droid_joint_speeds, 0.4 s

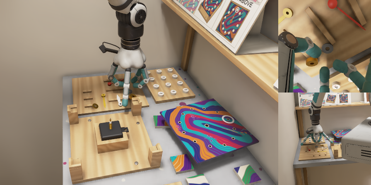R joints 26 51 93 0 36 30, 575 -247 40, 0 0 -100, 56 -83 0, 29, tips 0 -22 133, 113 -36 129, 13 18 133, -13 18 133, -112 -36 130. Torso joints 787. Base. Camera -55 -494 510, 76 25 -59, 35 -94 5

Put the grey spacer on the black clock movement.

[-0.01, 0.04, -0.06, 0.00, 0.03, 0.11, 0.82, 0.000, 0.000, 0.000, 0.000, 0.000, 0.000, 0.000, 0.000, 0.000, 0.000, 0.000, 0.000, 0.000, 0.000, 0.000, 0.000, 0.000, 0.000, 0.000]
